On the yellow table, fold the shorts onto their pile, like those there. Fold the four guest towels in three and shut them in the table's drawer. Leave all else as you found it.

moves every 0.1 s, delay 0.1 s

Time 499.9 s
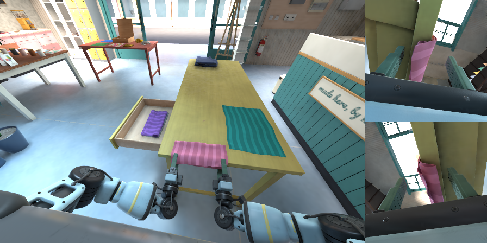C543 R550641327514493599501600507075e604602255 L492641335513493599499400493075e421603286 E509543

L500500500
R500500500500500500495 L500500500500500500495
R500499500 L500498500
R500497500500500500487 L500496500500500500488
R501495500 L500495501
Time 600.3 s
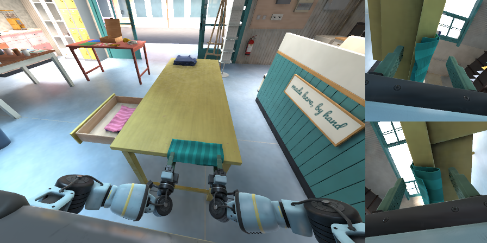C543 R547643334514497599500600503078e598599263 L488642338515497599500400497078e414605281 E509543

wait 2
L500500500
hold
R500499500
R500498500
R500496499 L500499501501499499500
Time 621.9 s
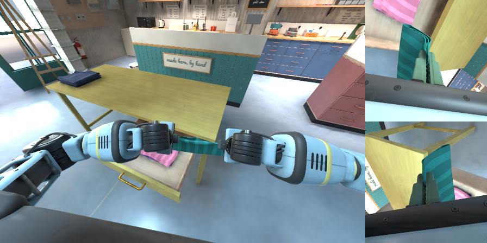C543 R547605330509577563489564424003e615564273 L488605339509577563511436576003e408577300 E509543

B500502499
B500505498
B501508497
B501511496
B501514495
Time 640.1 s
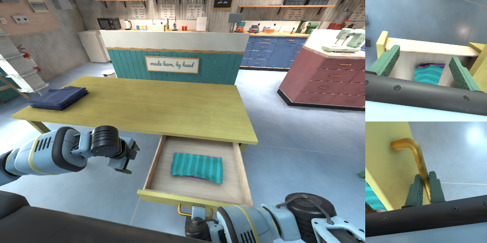C543 R517666279507590543486543411012e588601267 L445624321503597525515475596090e374571275 E509543

hold
R500501498499500500497
R500501498500500501497
R500501498500501501497
R500501498499501500505
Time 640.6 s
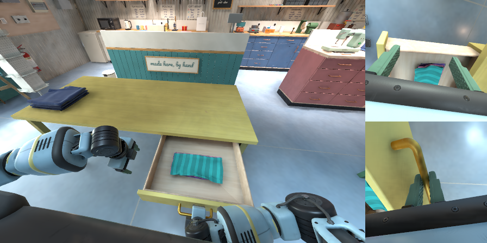C543 R517666279506590543486543411012e588601267 L445624321503597525515475596090e374571275 E509543

hold
hold
R501501503501501500500
R501501509502501500500e500495504
R503501519504501500500
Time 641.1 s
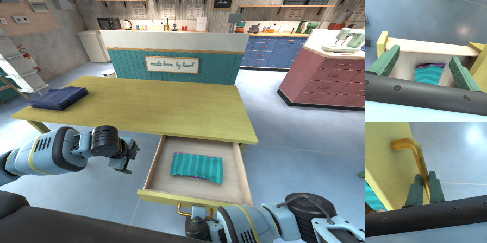C542 R517666280507590542487543411012e588601268 L445624321503597525515475596090e374571275 E509543

R504500529506501500500
R505500535506501499500
R505500535507502499500
R505499534507502499500
R505499534507502499500
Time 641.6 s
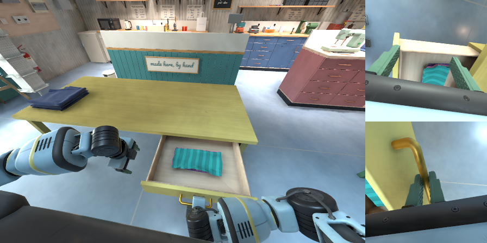C542 R519666292508587549488550414012e588598270 L445624321503597525515475596090e374571275 E509543

R505499535507502500500e500492507
R505499534507501500500
R505499534507501499500
R505498534506502499500
R505498534506502500500
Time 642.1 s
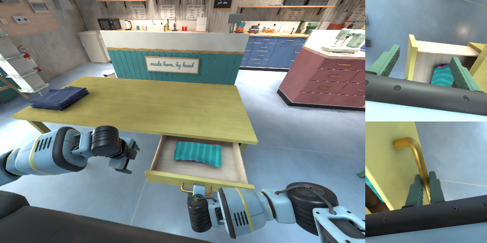C542 R521666306509582557488558419012e588596273 L445624321503597525515475596090e374571276 E509543

R505498534507501500500
R505498534507501499500
R505497534507502499500e496494507
R505497535507502500500e496494507
R505497534506502500500e496495506
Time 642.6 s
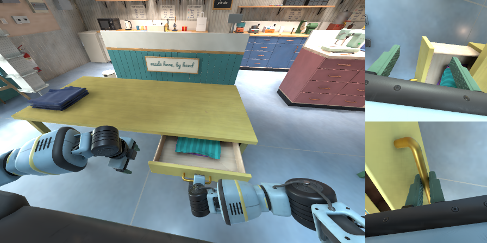C542 R522666319510576564489565425012e587593275 L445624321503597525515475596090e374571275 E509543

R505497534506501500500e496495505
R505497534506501500500
R505496534506501499500
R505496533507502499500
R505496533507502500500
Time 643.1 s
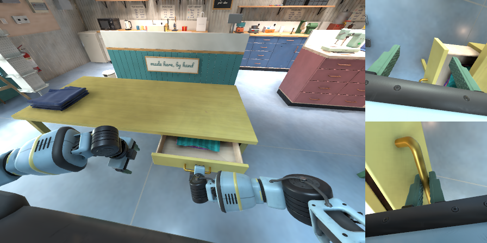C542 R524666333511570570490571430012e584592277 L445624321503597525515475596090e374571275 E509543

R505496534506501500500
R505496534506501500500
R505496533506501500500e490495506
R505496533506501499500
R505495534506501499500
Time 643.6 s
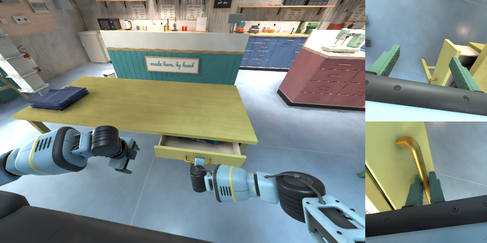C542 R526666346512564576491577436012e580592278 L445624321503597525515475596090e374571275 E509543

R505495533506501500500
R505495532506501500500
R505495528505502500500
R504495522504502500500
R503495515
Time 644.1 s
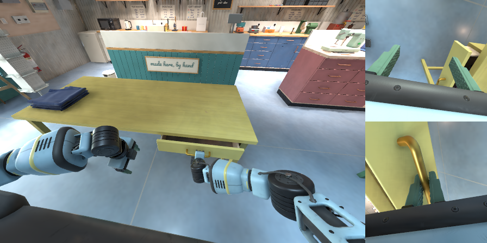C542 R527666357513559580491581442012e575592279 L445624321503597525515475596090e374571275 E509543

hold
R502495509
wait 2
R502495511
R503495513
R503495514
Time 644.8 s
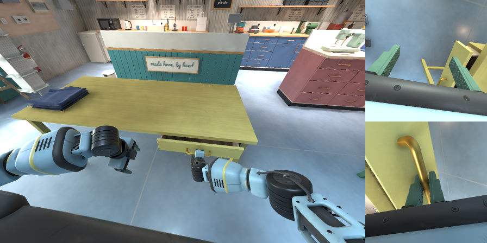C542 R527666359513559580491581442012e574592279 L445624321503597525515475596090e374571275 E509543

R503495514
R503495514
R503495514
R503495514
R503494514
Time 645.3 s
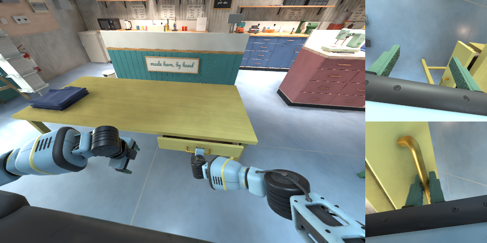C542 R528666362513559580491581442012e572592280 L445624321503597525515475596090e374571275 E509543

R503494514
R503494514
R503494514
R503494514
R503494514
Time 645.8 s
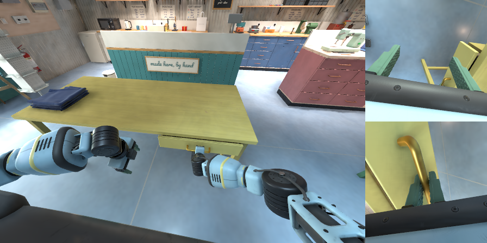C542 R528666365513559580491581442012e571592280 L445624321503597525515475596090e374571275 E509543

R503494514
R503494514
R503494514
R503494514
R503494514
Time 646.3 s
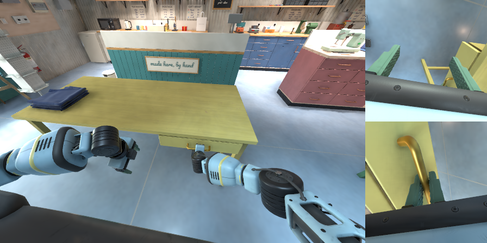C542 R529666368513559580491581442012e568592280 L445624321503597525515475596090e374571275 E509543

R503494513
R503494513
R503494514
R503494514
R503494513
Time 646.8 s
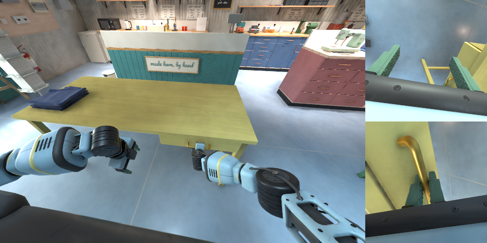C542 R529666371513559580491581442012e566591280 L445624321503597525515475596090e374571275 E509543

R503494513
R503494513
R503493513
R504493515
R500501501500500500500
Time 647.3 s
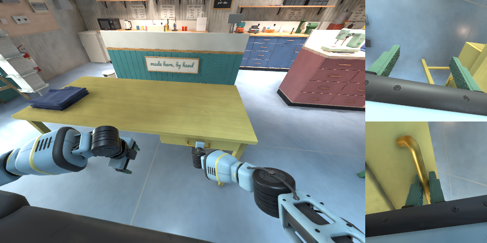C542 R529667373513559580491581442012e563592281 L445624321503597525515475596090e374571276 E509543

hold
hold
hold
hold
hold
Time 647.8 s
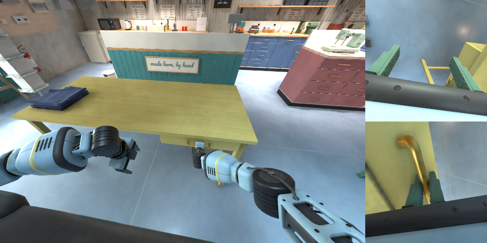C542 R529667373513559580492581442012e564592280 L445625321503597525515475596090e374571275 E509543

R500500500500500500500
hold
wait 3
R500500500500500501516
hold
hold
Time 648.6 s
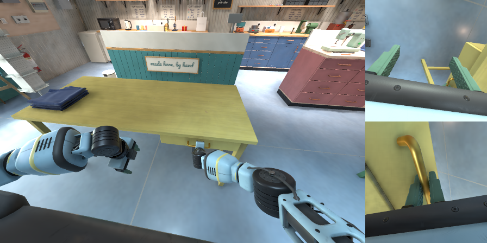C543 R529668372512560579492580441025e564592280 L445625321503597525515475596090e374571275 E509543

hold
hold
hold
R499491499502501500500
R497486493
R495484483502501501500
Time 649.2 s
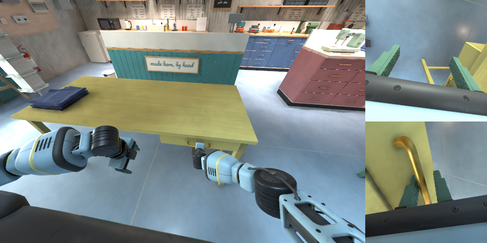C543 R528665370512559580492581442028e567591280 L445624321503597525515475596090e374571275 E509543

R496481477502501501540
R498480476502501500540
R501481476501501500540
R504483475498501500540e524491500
R508484475495500501532e525488500
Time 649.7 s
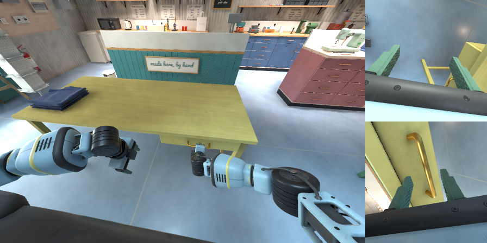C543 R528656358513558581490582443065e581588280 L445625321503597525515475596090e374571275 E509543

R511486475493500501500e527489498
R514486475493500501500e527489496
R516487475493500501500e527489495
R518486476493500501500e528488494
R519488476493500501500e527489493
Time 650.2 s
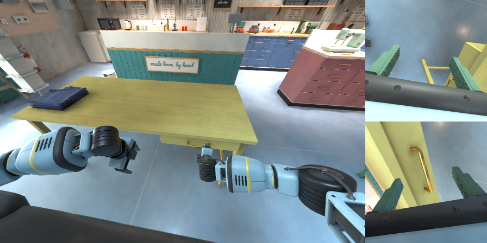C543 R535648344512567573488574434090e597582278 L445625321503597525515475596090e374571275 E509543

R519487477494500501500e526488492
R518488477494500501500
R518488477493500501500
R519488478492500501500
R519488479493500501500
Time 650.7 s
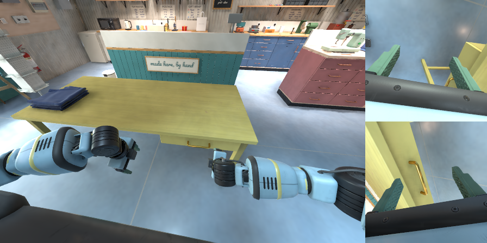C543 R545640331510576564487565425090e611575272 L445624321503597525515475596090e374571275 E509543

R519488478493500501500
R520488478493500501500
R521488479493500501500
R522489479493500501500e521483484
R522489479493500501500
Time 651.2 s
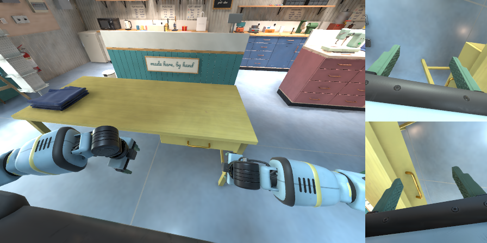C543 R556634319508584553486554417090e623568264 L445624321503597525515475596090e374571275 E509543

R522489480493500501500
R523489480493500501500
R524489481493500501500
R525489481493500501500
R524490482493500501500
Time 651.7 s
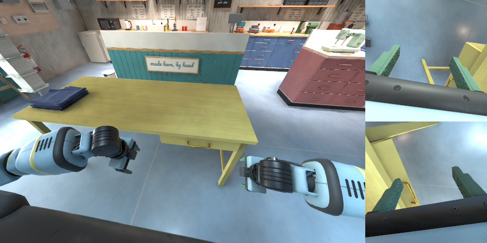C543 R569628308507591542485542411090e634560252 L445625321503597525515475596090e374571275 E509543

R520492485494501501500
R514494490496501501500
R508497495
hold
hold
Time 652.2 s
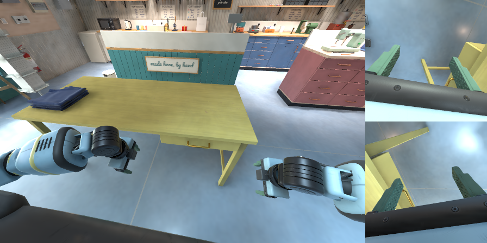C543 R577624302505594535484535408090e639556244 L445625321503597525515475596090e374571275 E509543

hold
hold
hold
hold
hold
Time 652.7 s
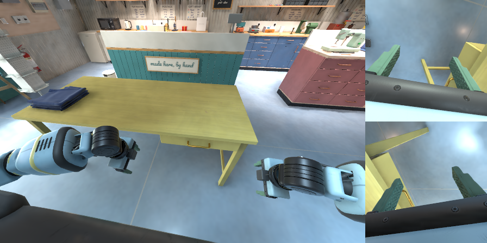C543 R577625302506594535484535408090e639557244 L445625321503597525515475596090e374571275 E509543

hold
hold
hold
hold
hold
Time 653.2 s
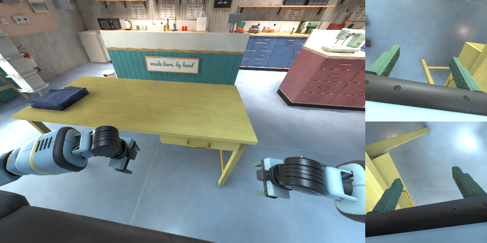C543 R577625302506594535484535408090e639557244 L445625321503597525515475596090e374571275 E509543

done
